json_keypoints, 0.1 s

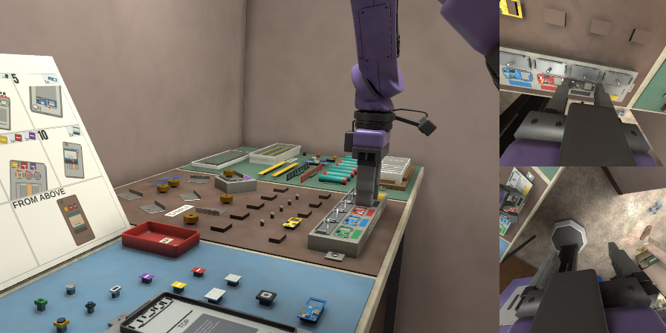R 338 -257 308, 0 0 -100, 0 -100 0, 94. L 479 -5 37, 0 0 -100, 56 -83 0, 48. Base. Camera -70 591 252, 83 -52 -21, -52 -85 3
{"right": {"points": [337.6, -257.3, 427.6, 337.8, -200.1, 307.7, 338.0, -314.1, 307.6]}, "left": {"points": [479.1, -5.1, 157.3, 497.7, -33.8, 37.3, 459.7, 23.0, 37.3]}, "base": [0.0, 0.0, 0.000]}

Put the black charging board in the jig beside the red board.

{"right": {"points": [337.6, -257.1, 427.7, 337.8, -200.0, 307.8, 337.9, -314.0, 307.6]}, "left": {"points": [478.8, -4.3, 165.2, 500.6, -38.1, 45.2, 455.9, 28.7, 45.2]}}
